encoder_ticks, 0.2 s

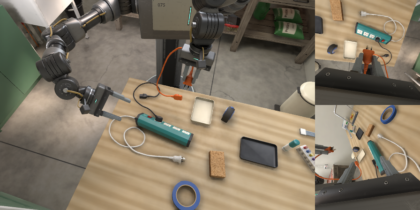R joints 90 41 -72 70 -67 39 -83, 644 -200 1032, 8 85 -53, 62 -46 -64, 72. L joints 132 8 -110 84 -70 38 -27, 551 51 1115, 12 -13 -98, -30 -95 8, 26. Torso joints 646. Base. Camera 1014 -47 1667, -53 -3 -85, -4 100 -1
3069,2512,1228,2845,1284,2492,1103,72,3555,2134,793,3006,1249,2479,1738,26,646,0,0,2048

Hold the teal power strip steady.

3046,2483,1199,2876,1331,2437,1025,72,3517,2115,766,3032,1267,2427,1699,0,646,0,0,2048
